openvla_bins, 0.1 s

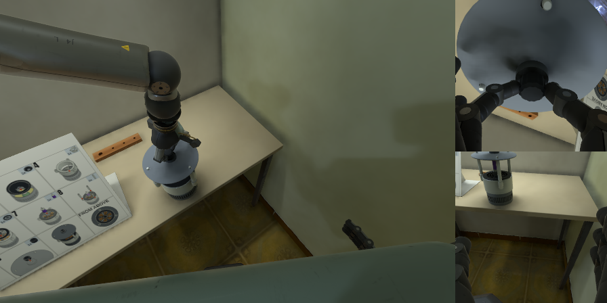R 261 244 500, -64 -47 61, 73 -61 30, 126, tips 0 -75 145, 23 74 147, 0 74 147, -23 74 147. L -185 1 640, -20 47 86, -40 76 -51, 23, tips 0 22 144, 23 -78 145, 0 -18 146, -23 -79 144. Base. Camera 776, 0 -57 -82

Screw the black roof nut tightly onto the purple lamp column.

128 128 128 128 128 128 255 128 128 128 128 128 128 128 128 128 128 128 128 128 128 128 128 141 147 16 128 128 128 128 128 128 128 129 127 128 128 128 128 128 128
